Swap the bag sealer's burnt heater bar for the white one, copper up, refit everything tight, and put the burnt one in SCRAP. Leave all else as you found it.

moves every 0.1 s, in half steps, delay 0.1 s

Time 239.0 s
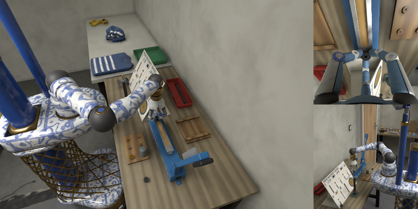C544 R496694427500600500408500540018t500484645i514509645m485509645e449623362

R500496502501602498500
R500498500502602500500e500500500
R500496500500602500500
R500496502500602500500e502502500
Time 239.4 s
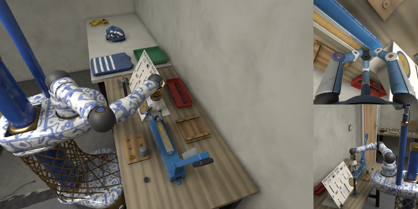C544 R496695427500600500463500593018t500484645i514509645m485509645e448624362

R500496502502600500500
R502496500502600500500e501504498
R502496500502602500500
R502496500502602500500e502500500
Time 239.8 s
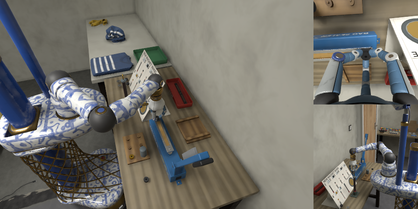C544 R496695428500600500538500592018t500483645i515509645m485509645e449624362

R502496500500600500500e500504500
R502496500500600500500e500504500
R502496500500602498500e501502496
R502496500500602498500
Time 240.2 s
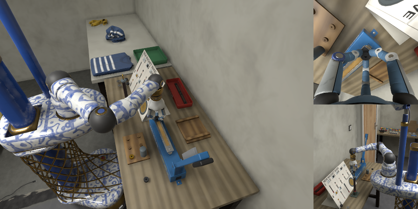C544 R496695428499600501592500539018t500483646i515509645m485509645e448625362

R502496500502602500500e497500497
R502496500502594500500e497504497
R501496498500558500500
R501496498500520498500
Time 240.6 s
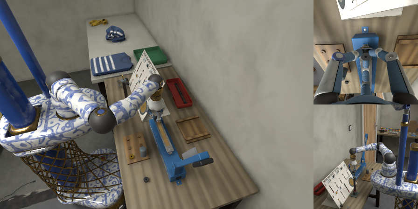C544 R496695428500600501596501473018t500483646i515508645m485509645e448625362

hold
hold
R502496500500496500500t500518490i477487485m522486485
R502494500500494500500t500506497i492495496m508495496
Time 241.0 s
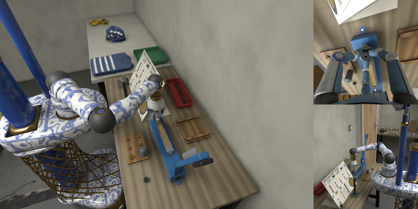C544 R496695428500600501590500457018t500483646i515508645m485509645e448625361

R500492500500488500500t500499500i501500500m500501500
R500492500500476500500i501501500m499501500
R500494498500448500500t500499500i501501500m499501500
R500496500498420500500t500499499i501501499m499501499e502504501
